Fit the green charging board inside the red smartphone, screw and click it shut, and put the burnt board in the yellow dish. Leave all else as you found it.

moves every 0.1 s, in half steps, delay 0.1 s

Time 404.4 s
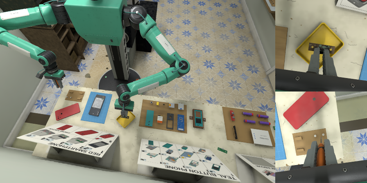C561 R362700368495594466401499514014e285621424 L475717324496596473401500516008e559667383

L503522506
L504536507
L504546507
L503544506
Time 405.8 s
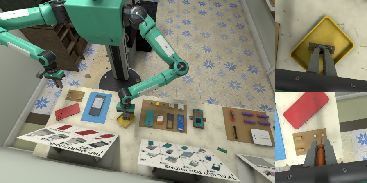C561 R362700368495594466401499514014e285621424 L475730325496596473401500516018e559672386

hold
L500496503
L500488503
L501478501
L510464499499502501500
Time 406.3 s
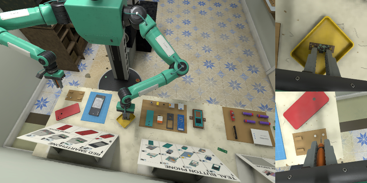C561 R362700368495594466401499514014e285621424 L475728325496596473401500516018e559672386

L523454494
L545454488497504500500
L569464481496508501500
L593476474494512503500
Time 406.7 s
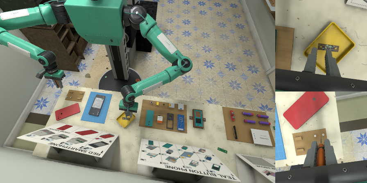C561 R362700368495594466401499514014e285621424 L485719323494596471402500520018e566666389

L609486470493512504500
L616490468492512503500e557460553
L616490468492514503500e550460552
L614490467493514501500e541464546
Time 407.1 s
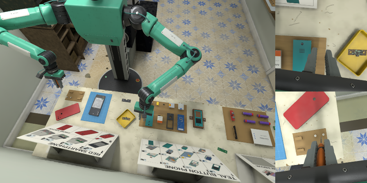C561 R363700368495594466401499514014e285621424 L505717317490594467404499528018e576659399

L613492468493512501500
L603492470493512501500
L589492475493510501500
L562494483496506501500
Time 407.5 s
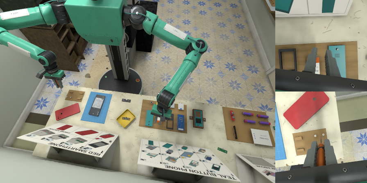C561 R363700368494594466401499514014e285621424 L529716310485592464407500537018e584653409

L538496490496504501500
L517496497
hold
L497498503
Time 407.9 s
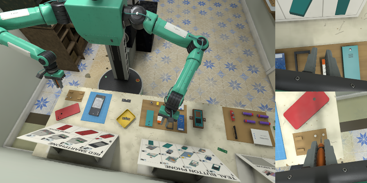C561 R363700368494594466401499514014e285621424 L536715308484591462408500539018e586651412

hold
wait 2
L497498503
L494498503
hold
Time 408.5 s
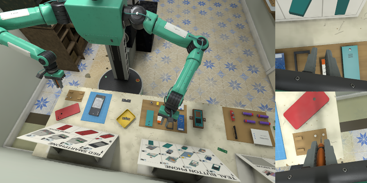C561 R363700368494594466401499514014e285621424 L536715308484591462408500539018e586651412

hold
hold
L500496503 B500502500
B500509499
B501519499
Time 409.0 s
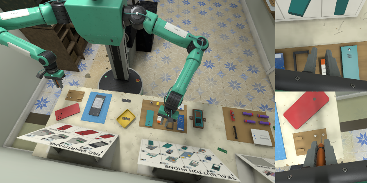C561 R363700368495594466401499514014e286621424 L536715308484591462408500539018e586651412

B501530499
B501539499
B501548498
B502555497
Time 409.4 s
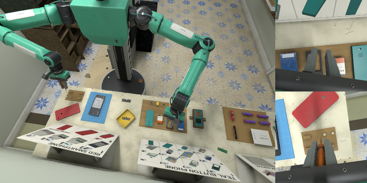C561 R373700366495594466401500515014e297621422 L546715306484591462408500539018e597651409

B502560497
B502564497
B502568497
B502570497
